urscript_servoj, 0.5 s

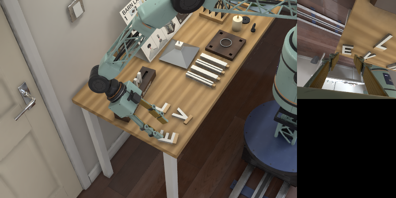R joints -51 61 77 22 79 22, 409 658 855, -64 -20 -74, 29 -96 0, 66. Torso joints 126. Base. Camera -193 1442 2334, 39 -47 -79, -83 -56 -7
servoj([-0.8835, 1.0686, 1.3448, 0.3856, 1.3856, 0.3867])
rq_move(159)
set_torso([0.126])
set_base([0.000, 0.000, 0.0000])

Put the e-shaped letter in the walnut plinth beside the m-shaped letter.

servoj([-0.8832, 1.1170, 1.3362, 0.3895, 1.3482, 0.3704])
